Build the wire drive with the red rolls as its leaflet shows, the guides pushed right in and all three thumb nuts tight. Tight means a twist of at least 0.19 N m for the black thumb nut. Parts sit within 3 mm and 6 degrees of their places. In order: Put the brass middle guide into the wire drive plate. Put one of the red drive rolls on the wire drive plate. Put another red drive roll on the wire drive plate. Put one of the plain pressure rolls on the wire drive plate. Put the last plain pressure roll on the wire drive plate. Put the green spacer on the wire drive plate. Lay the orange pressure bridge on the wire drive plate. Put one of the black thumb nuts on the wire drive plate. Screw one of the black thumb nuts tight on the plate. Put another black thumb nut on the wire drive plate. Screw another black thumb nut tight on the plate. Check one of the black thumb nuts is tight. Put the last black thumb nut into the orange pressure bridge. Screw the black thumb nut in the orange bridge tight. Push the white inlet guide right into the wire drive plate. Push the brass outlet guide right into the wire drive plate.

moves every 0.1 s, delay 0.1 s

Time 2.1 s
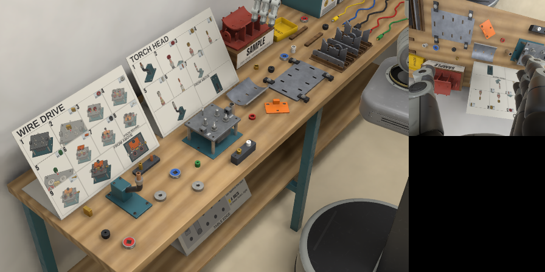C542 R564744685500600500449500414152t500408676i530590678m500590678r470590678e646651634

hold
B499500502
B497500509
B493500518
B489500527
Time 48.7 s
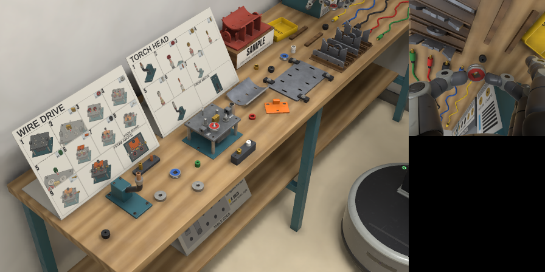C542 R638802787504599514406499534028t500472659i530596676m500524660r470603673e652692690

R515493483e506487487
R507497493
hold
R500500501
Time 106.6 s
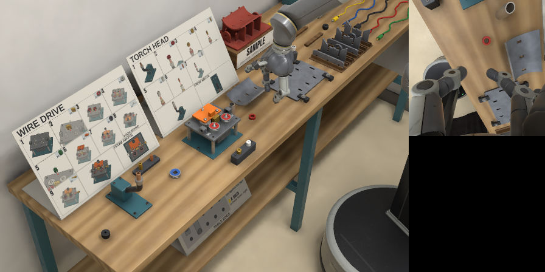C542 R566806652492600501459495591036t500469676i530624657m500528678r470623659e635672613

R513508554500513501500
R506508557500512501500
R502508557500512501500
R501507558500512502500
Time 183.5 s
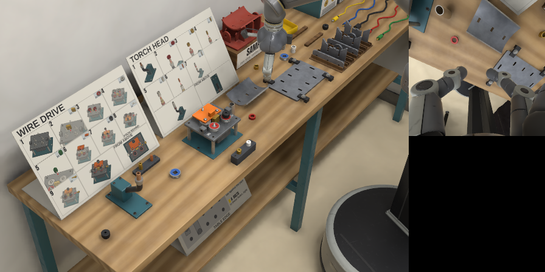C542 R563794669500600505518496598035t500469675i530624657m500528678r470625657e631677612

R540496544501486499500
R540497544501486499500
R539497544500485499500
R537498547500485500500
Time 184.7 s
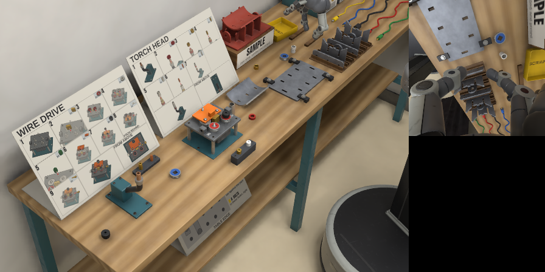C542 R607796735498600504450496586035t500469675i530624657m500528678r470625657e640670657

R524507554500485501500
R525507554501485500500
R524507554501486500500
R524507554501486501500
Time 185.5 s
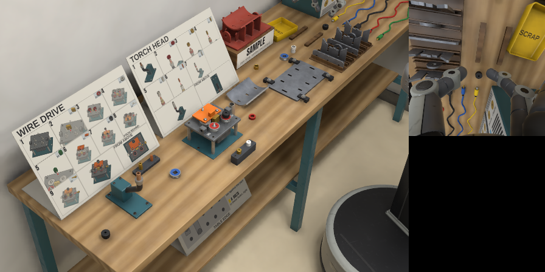C542 R627803783496600502417496555035t500469675i530624657m500528678r470625657e648689695

R515532535501491500500
R507534519501495501500
R502530506
R499517499
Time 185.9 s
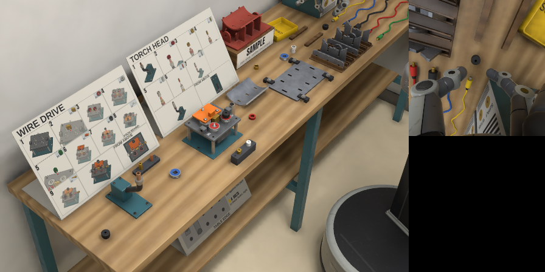C542 R634815799496600501410496542035t500469675i530624657m500528678r470625657e653705709

R499505498501500500500
hold
hold
R500513500
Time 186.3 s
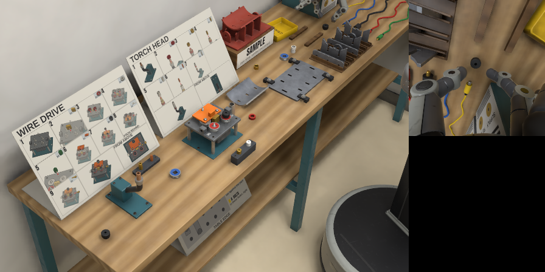C542 R634820799496600502409495542035t500469675i530624657m500528678r470625657e653706710

R499524500e494515504
R500525500
R499518500
R500509499
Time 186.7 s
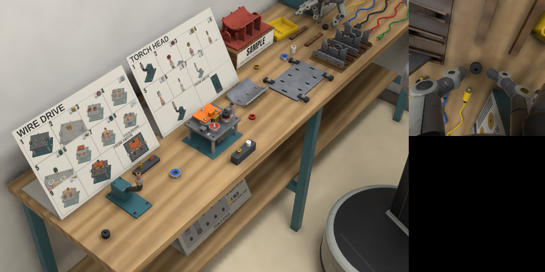C542 R634827799496600501409496542035t500469675i530624657m500528678r470625657e651711712

hold
hold
hold
R500500500
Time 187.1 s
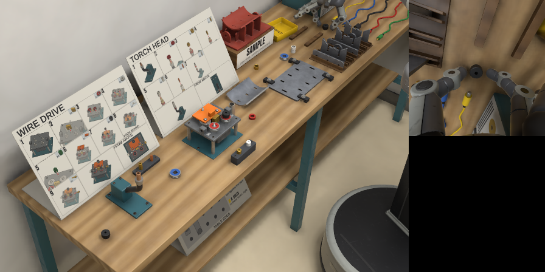C542 R634830798496600502409495542035t500469675i530624657m500528678r470625657e651713712

Rt500504500m500495500
hold
Rt500504500
Rt500504500m500495500
Rt500504500m500495500
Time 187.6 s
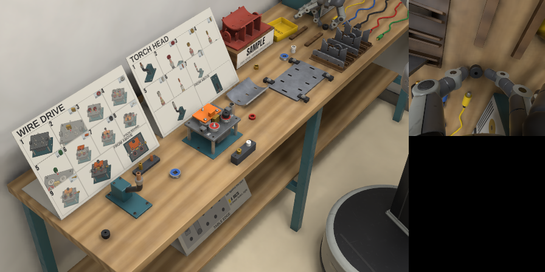C542 R634830798496600502409495542028t500473675i530624657m500524678r470625657e651713712

Rt500504500m500495500
Rt500499500m500499500
Rt500503499i500498502m500494498r500499501
Rt500507498i500493506m500487495r500495504
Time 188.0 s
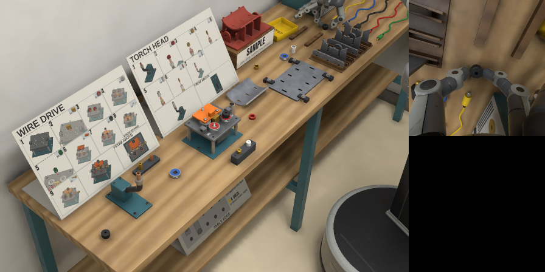C542 R634830798496600502409495542022t500475676i530624657m500521678r470625657e651713712

Rt500511496m500483493r500491507
R500499500i500492506r500492507
R500497500t500512496i500492506m500484494r500492506
R500494500i500492506r500492506
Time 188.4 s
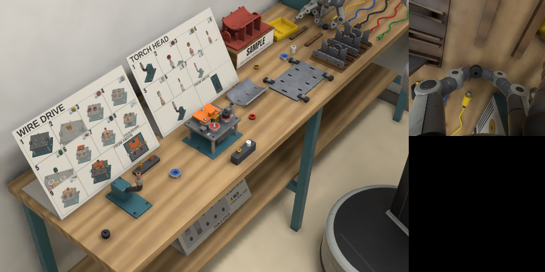C542 R634830798496600502409495542019t500476675i530618663m500519677r470617663e651713712

R500492499i500492505r500492506
R500490499i500492505r500492505
R500488500i500492505r500494504
R500483500i500492505r500498501
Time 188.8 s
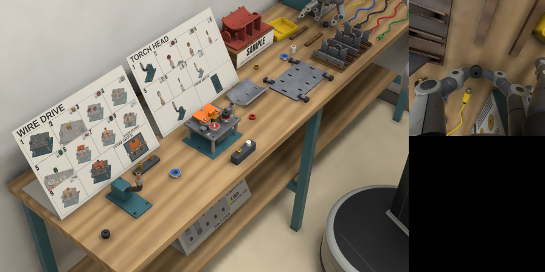C542 R634827798496600502409495542019t500476675i530608670m500519677r470609670e651710711

R500475500i500492504r500497502
R499467495
R495459487500499500500
R489460476500497500500i500496502r500499500
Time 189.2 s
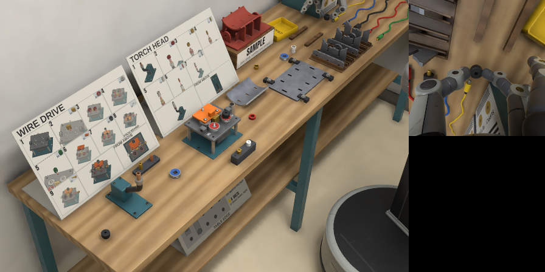C542 R634816798495600502409495542019t500476675i530598675m500519677r470604673e652704708

R483468464499496500500
R479477456499496499500
R478483452499496499500i500499500r500497501
R477487450499495500500
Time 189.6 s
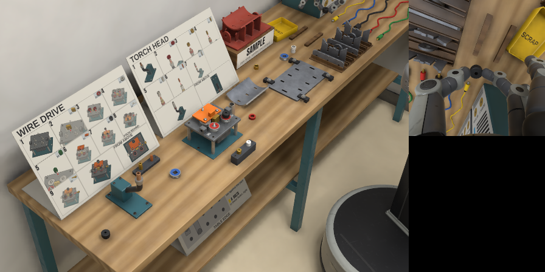C542 R627802784495600502407495537019t500476675i530595676m500519677r470603673e650688696

R478488451499495500500r500495502
R478488451499495499500r500495502
R477488451499495499500
R477488451499495500500
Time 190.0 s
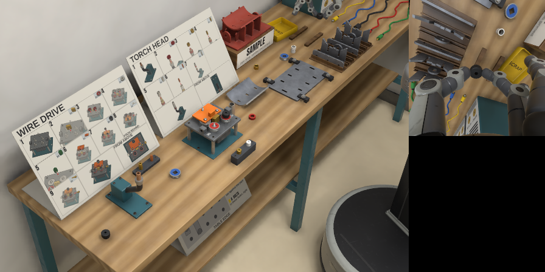C542 R617796762495600502405495530019t500476675i530594676m500519677r470597675e649676680

R478488451499495500500
R478488451500495499500
R477488451500495499500
R477488451499495500500
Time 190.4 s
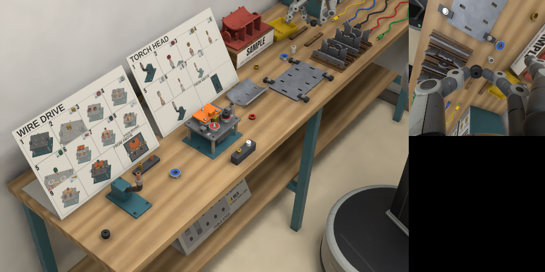C542 R608791740495600502403495523019t500476675i530594676m500519677r470596676e650667666

R478488452499495500500
R478488452499495500500
R477488451499495499500
R476489452499496499500
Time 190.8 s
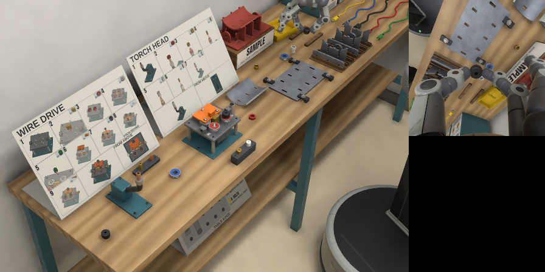C542 R598785718495600501401494515019t500476675i530594676m500519677r470595676e654661654

R475492453499496500500
R473495454499495500500
R470498455500494500500
R467502456500495500500
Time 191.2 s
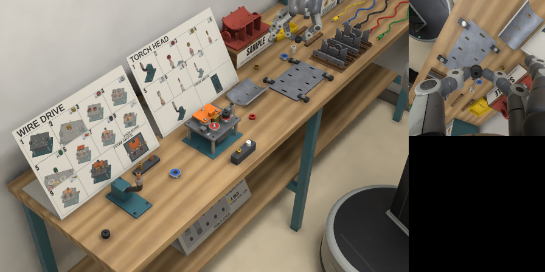C542 R587781697495600501400495509019t500476675i530594676m500519677r470595676e655658645

R465506458499495500500
R464508460499495500500
R464509460500495500500
R464510459500495501500
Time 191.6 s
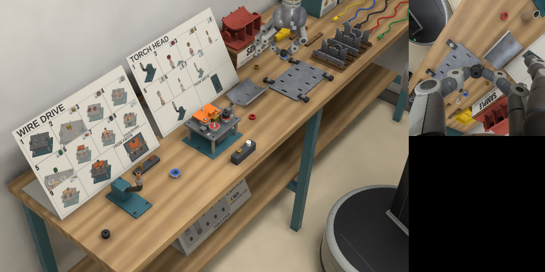C542 R572784678496600500400496501019t500476675i530594676m500519677r470595676e649661640

R464510460500495501500
R464509461500495501500
R464509461500495501500
R464509461499495501500
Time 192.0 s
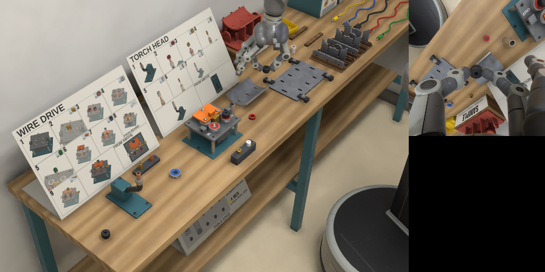C542 R556788660496600500400496493019t500476675i530594676m500519677r470595676e639667634

R463510460499495500500
R463510461500495500500
R463510460500495501500
R464509460500495501500
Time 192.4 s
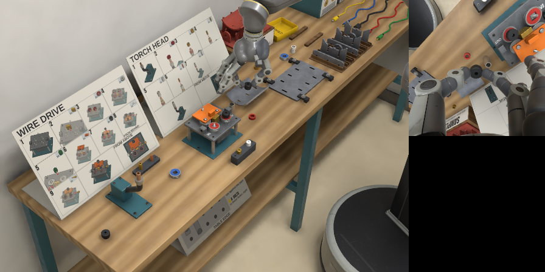C542 R540792642496600499401496486019t500476675i530594676m500519677r470595676e628676628

R464509461500495501500
R464509461499495501500
R465509462500496501500
R471512468500496501500
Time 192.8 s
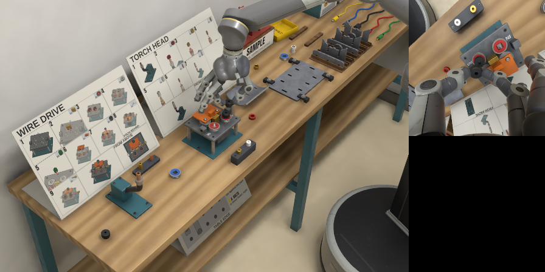C542 R524796625496600499402496478019t500476675i530594676m500519677r470595676e618689622

R480516478
R489514489
R496507497499499501500
hold
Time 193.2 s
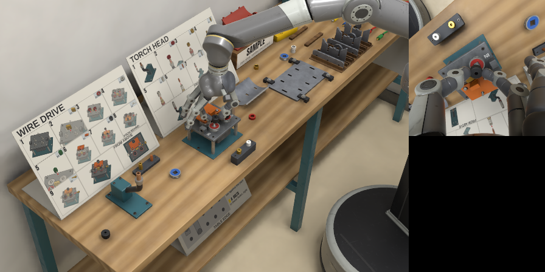C542 R514802614496600499403496475019t500476675i530594676m500519677r470595676e611702618

R500499501500500501500
hold
hold
R500503500
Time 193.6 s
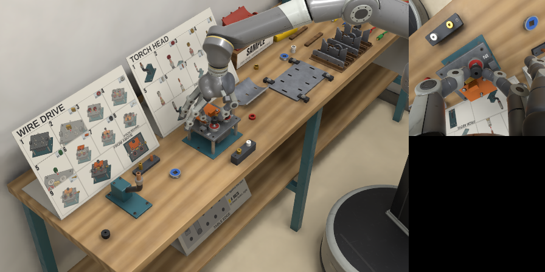C542 R514803614496600499404495474019t500476675i530594676m500519677r470595676e611701618

R500505500
R500507500
R501507500
hold
